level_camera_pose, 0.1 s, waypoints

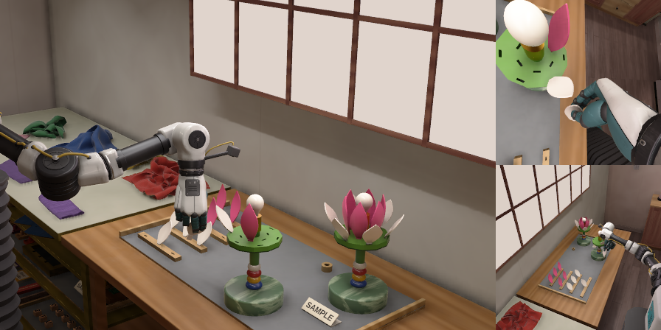R -114 719 1600, -4 90 42, 7 43 -90, 0, tips 15 37 124, 23 51 125, 7 51 125, -10 41 61, -22 40 55. Base. Camera 915, 0 33 94, 100 -1 0
R471680650496590542507543410000t500500500i500500500m500500500r500500500l500500500 B500500500

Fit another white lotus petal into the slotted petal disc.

R475676642507592539493540408000t500504499i499498499m500497499
